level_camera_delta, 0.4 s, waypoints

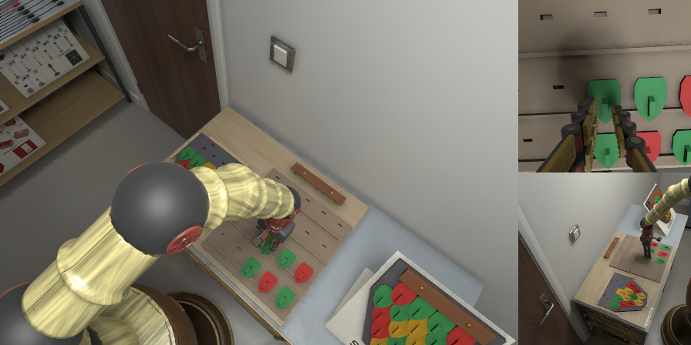R 53 975 256, -8 99 -10, 76 0 -65, 20. Base. Camera 1042, 2 89 46, 100 -2 0

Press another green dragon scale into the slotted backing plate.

R501503501500499500499 B500500500
